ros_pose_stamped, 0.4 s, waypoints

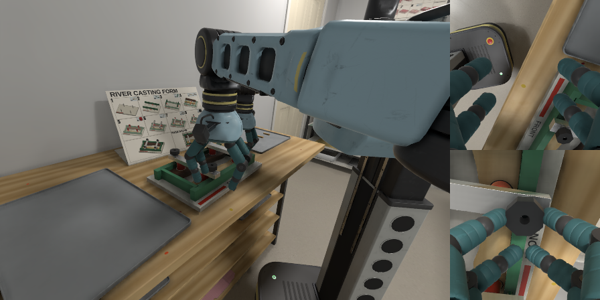R 352 -72 103, 0 0 -100, -93 37 0, 26, tips 18 -21 131, 19 21 131, -19 8 127, -19 -10 127. L 394 238 171, 0 0 -100, 98 -22 0, 56, tips 19 36 131, 19 -36 131, -19 -36 131, -19 36 131. Base. Camera 351 587 376, 8 -92 -39, -99 -10 4
right_pose: {position: {x: 0.3517, y: -0.0723, z: 0.1026}, orientation: {x: -0.559, y: 0.829, z: 0.000, w: 0.001}}
right_gripper: {position: 0.0262}
right_thumb: {thumb_x: 0.0183, thumb_y: -0.0213, thumb_z: 0.1305}
right_index: {index_x: 0.0186, index_y: 0.0212, index_z: 0.1307}
right_middle: {middle_x: -0.0186, middle_y: 0.0081, middle_z: 0.1270}
right_ring: {ring_x: -0.0186, ring_y: -0.0103, ring_z: 0.1274}
left_pose: {position: {x: 0.3936, y: 0.2382, z: 0.1711}, orientation: {x: -0.781, y: -0.624, z: 0.001, w: 0.000}}
left_gripper: {position: 0.0555}
left_thumb: {thumb_x: 0.0185, thumb_y: 0.0355, thumb_z: 0.1307}
left_index: {index_x: 0.0186, index_y: -0.0362, index_z: 0.1307}
left_middle: {middle_x: -0.0186, middle_y: -0.0360, middle_z: 0.1308}
left_ring: {ring_x: -0.0186, ring_y: 0.0356, ring_z: 0.1308}
base: {forward: 0.0000, left: 0.0000, turn_left: 0.000}

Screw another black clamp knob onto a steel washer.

right_pose: {position: {x: 0.3621, y: -0.0858, z: 0.1013}, orientation: {x: -0.089, y: 0.996, z: 0.002, w: -0.001}}
right_gripper: {position: 0.0107}
right_thumb: {thumb_x: 0.0183, thumb_y: -0.0134, thumb_z: 0.1288}
right_index: {index_x: 0.0186, index_y: 0.0076, index_z: 0.1267}
right_middle: {middle_x: -0.0186, middle_y: 0.0088, middle_z: 0.1268}
right_ring: {ring_x: -0.0186, ring_y: -0.0110, ring_z: 0.1272}
left_pose: {position: {x: 0.3934, y: 0.2376, z: 0.1714}, orientation: {x: -0.781, y: -0.624, z: 0.000, w: 0.001}}
left_gripper: {position: 0.0568}
left_index: {index_x: 0.0186, index_y: -0.0365, index_z: 0.1307}
left_middle: {middle_x: -0.0186, middle_y: -0.0363, middle_z: 0.1309}
left_ring: {ring_x: -0.0186, ring_y: 0.0359, ring_z: 0.1308}
base: {forward: 0.0001, left: -0.0001, turn_left: 0.000}
